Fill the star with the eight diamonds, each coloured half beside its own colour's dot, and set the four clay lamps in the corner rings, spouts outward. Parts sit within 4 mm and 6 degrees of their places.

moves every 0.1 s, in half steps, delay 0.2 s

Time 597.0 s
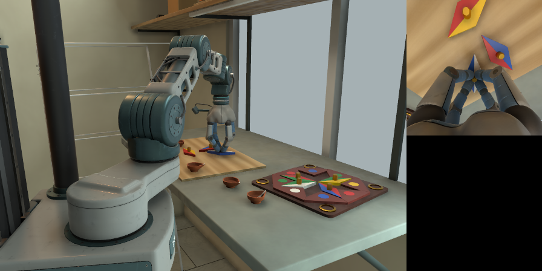C514 R515584545500600500586500550009t500486657i514500657m500514657r485500657e491501479

R536464445500478500500
R550472422500468500500
R562486406500462500500
R567496395500458500500
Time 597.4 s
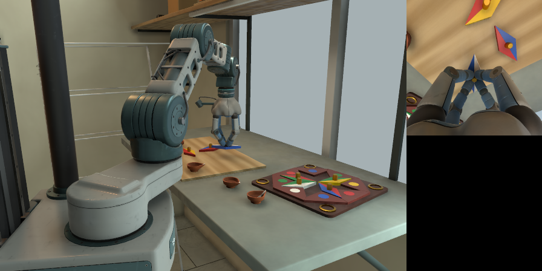C514 R521576536500600500580500560009t500486657i514500657m500514657r485500657e493494473

R568500392498456501500
R568498392498456501500
R569498394498456501500
R570500393500456500500
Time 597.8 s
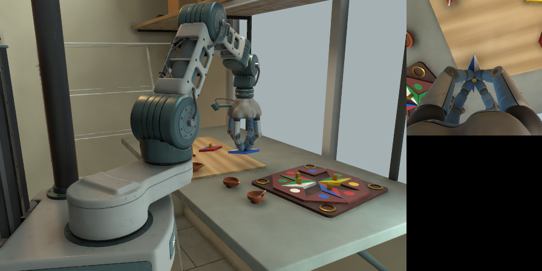C514 R534575514500600500558500582009t500486657i514500657m500514657r485500657e499484458

R569500391499454498500e526480439
R568500392499454498500
R567500395498456501500
R570500393498456501500
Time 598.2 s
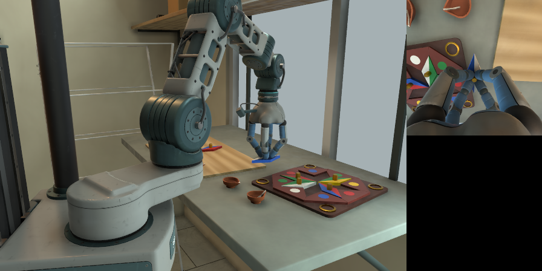C514 R549575491500600501528499596009t500486657i514500657m500514657r485500657e506478444

R570498393498456501500
R563500400499458498500
R555504414499464498500
R542512434500472500500
